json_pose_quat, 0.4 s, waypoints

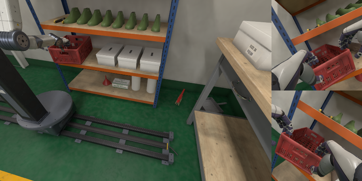R 363 -107 692, 33 24 -91, 90 22 38, 46, tips 15 16 124, 21 77 125, 4 77 125, -12 78 122, -27 79 109. L 334 42 695, 50 -26 -82, -86 -7 -50, 46, tips 15 -16 125, 21 -77 126, 4 -77 126, -12 -78 122, -27 -79 109. Base. Camera -552 -971 1174, 72 15 -67, 22 -97 3
{"right": {"position": [0.363, -0.107, 0.692], "rotation": [0.063, 0.593, 0.777, 0.199], "gripper": 0.046, "thumb": [0.015, 0.016, 0.124], "index": [0.021, 0.077, 0.125], "middle": [0.004, 0.077, 0.125], "ring": [-0.012, 0.078, 0.122], "little": [-0.027, 0.079, 0.109]}, "left": {"position": [0.334, 0.042, 0.695], "rotation": [0.090, -0.673, 0.677, -0.283], "gripper": 0.046, "thumb": [0.015, -0.016, 0.125], "index": [0.021, -0.077, 0.126], "middle": [0.004, -0.077, 0.126], "ring": [-0.012, -0.078, 0.122], "little": [-0.027, -0.079, 0.109]}, "base": [0.000, 0.000, 0.000]}

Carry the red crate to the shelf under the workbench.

{"right": {"position": [0.424, -0.098, 0.672], "rotation": [0.077, 0.595, 0.775, 0.199], "thumb": [0.015, 0.016, 0.125], "index": [0.021, 0.077, 0.126], "middle": [0.004, 0.078, 0.125]}, "left": {"position": [0.397, 0.052, 0.672], "rotation": [0.087, -0.673, 0.675, -0.290], "index": [0.021, -0.076, 0.126]}}
